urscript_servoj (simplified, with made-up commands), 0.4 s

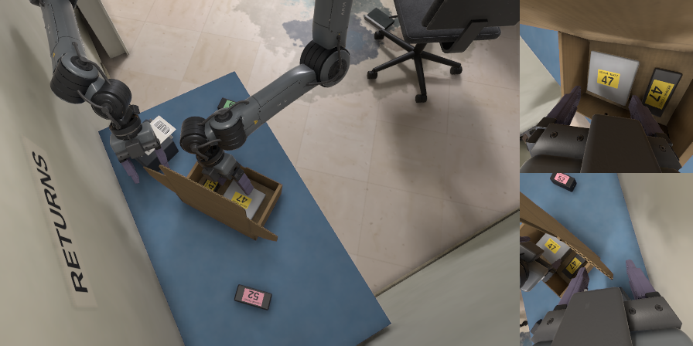R joints 44 22 -58 86 -58 -41 73, 542 -9 182, 34 34 -87, 71 -70 0, 70. L joints 17 13 -36 84 -29 -101 52, 464 181 90, 10 44 -89, -11 -89 -45, 90. Torso joints 563. Camera 726 384 988, -33 -16 -93, -39 92 -2
right: servoj([0.7619, 0.3797, -1.0105, 1.5095, -1.0196, -0.7159, 1.2787])
right: rq_move(66)
left: servoj([0.2948, 0.2215, -0.6253, 1.4678, -0.4981, -1.7707, 0.9075])
left: rq_move(11)
set_torso([0.563])

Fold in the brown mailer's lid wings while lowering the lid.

right: servoj([0.7621, 0.3793, -1.0109, 1.5082, -1.0182, -0.7159, 1.2773])
left: servoj([0.1560, 0.4562, -0.4034, 1.6850, -0.6574, -1.3293, 0.7982])
